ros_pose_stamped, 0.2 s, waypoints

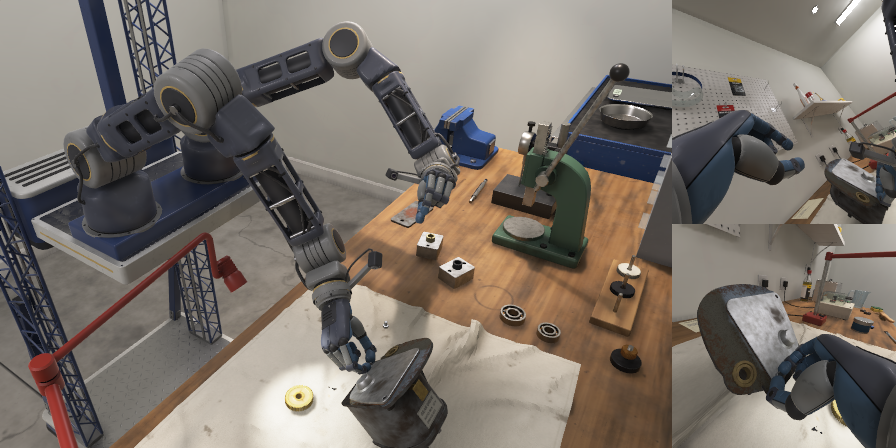R 840 -172 73, 71 2 -70, 19 -97 16, 0, tips 15 29 90, 15 48 92, 5 36 56, -8 34 50. L 809 47 233, 19 -89 -41, -40 31 -86, 6, tips 13 -26 104, 13 -53 105, 5 -36 62, -8 -34 55. Camera 1123 -674 704, -48 70 -54, 83 56 -1
right_pose: {position: {x: 0.8400, y: -0.1721, z: 0.0732}, orientation: {x: 0.915, y: 0.118, z: 0.384, w: 0.039}}
right_gripper: {position: 0.0004}
right_thumb: {thumb_x: 0.0148, thumb_y: 0.0289, thumb_z: 0.0902}
right_index: {index_x: 0.0153, index_y: 0.0476, index_z: 0.0919}
right_middle: {middle_x: 0.0054, middle_y: 0.0363, middle_z: 0.0555}
right_ring: {ring_x: -0.0082, ring_y: 0.0337, ring_z: 0.0505}
left_pose: {position: {x: 0.8087, y: 0.0473, z: 0.2326}, orientation: {x: 0.225, y: -0.810, z: 0.540, w: 0.031}}
left_gripper: {position: 0.0064}
left_thumb: {thumb_x: 0.0127, thumb_y: -0.0258, thumb_z: 0.1040}
left_index: {index_x: 0.0130, index_y: -0.0533, index_z: 0.1054}
left_middle: {middle_x: 0.0054, middle_y: -0.0362, middle_z: 0.0625}
left_ring: {ring_x: -0.0083, ring_y: -0.0338, ring_z: 0.0551}

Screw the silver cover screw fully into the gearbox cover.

right_pose: {position: {x: 0.8396, y: -0.1710, z: 0.0722}, orientation: {x: 0.884, y: -0.267, z: 0.365, w: -0.123}}
right_gripper: {position: 0.0000}
right_thumb: {thumb_x: 0.0155, thumb_y: 0.0352, thumb_z: 0.0874}
right_index: {index_x: 0.0169, index_y: 0.0411, index_z: 0.0880}
right_middle: {middle_x: 0.0054, middle_y: 0.0373, middle_z: 0.0531}
right_ring: {ring_x: -0.0082, ring_y: 0.0342, ring_z: 0.0485}
left_pose: {position: {x: 0.8087, y: 0.0473, z: 0.2327}, orientation: {x: 0.226, y: -0.810, z: 0.541, w: 0.023}}
left_gripper: {position: 0.0067}
left_thumb: {thumb_x: 0.0128, thumb_y: -0.0267, thumb_z: 0.1041}
left_index: {index_x: 0.0128, index_y: -0.0531, index_z: 0.1053}
left_middle: {middle_x: 0.0054, middle_y: -0.0362, middle_z: 0.0624}
left_ring: {ring_x: -0.0083, ring_y: -0.0338, ring_z: 0.0552}
